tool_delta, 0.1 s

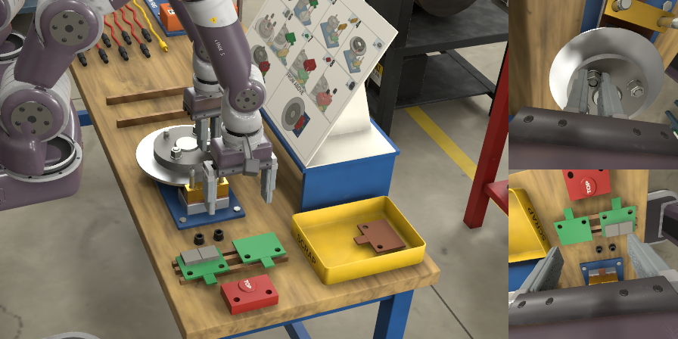R 23 909 1153, 0 100 0, -93 0 -36, 94. L -38 966 1407, 0 100 0, -90 0 -44, 18. Base. Camera 1070, 3 59 81, 100 -6 0

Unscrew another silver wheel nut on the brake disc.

R500500500 L500500500501499447482 B500500500
